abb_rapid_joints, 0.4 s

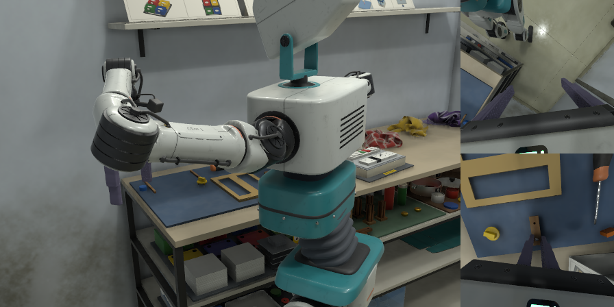R joints 92 87 -105 103 -93 77 -27, 373 -486 37, 0 0 -100, 69 -72 0, 18. L joints 147 73 -123 123 -65 101 -117, 330 329 256, 0 0 -100, -26 97 0, 128. Torso joints 392. Base. Camera -382 995 634, 53 -79 -31, -84 -54 -4
T_ROB_R: MoveAbsJ [91.7,86.9,-104.7,102.8,-92.7,77.3,-27.5], vmax, fine, tool0;
T_ROB_R: g_MoveTo 18.3;
T_ROB_L: MoveAbsJ [147.2,72.8,-123.0,122.6,-65.3,100.7,-117.4], vmax, fine, tool0;
T_ROB_L: g_MoveTo 128.0;
Set_torso [392.3];
Set_base [0.0,0.0,0.0];

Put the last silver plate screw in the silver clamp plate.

T_ROB_R: MoveAbsJ [91.6,86.9,-104.6,102.8,-92.7,77.3,-27.8], vmax, fine, tool0;
T_ROB_R: g_MoveTo 0.3;
